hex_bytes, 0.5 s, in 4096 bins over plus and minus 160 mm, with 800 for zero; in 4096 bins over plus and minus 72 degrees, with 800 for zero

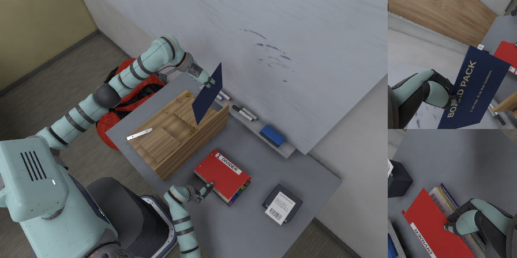R 0 1044 248, 72 19 66, 7 94 -34, 0, tips 16 34 104, 18 43 106, 7 42 104. L -2 682 522, 32 91 25, -78 10 61, 0, tips 12 -33 104, 18 -44 105, 2 -42 105. Base. Camera 1872, -7 89 45, 100 8 0

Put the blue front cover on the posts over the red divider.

7E785C81E55A7928E1FFF7F674C87A81588384E80F8308248F948228D8A07AC513FFF80080080080A7EF808800800800800800800
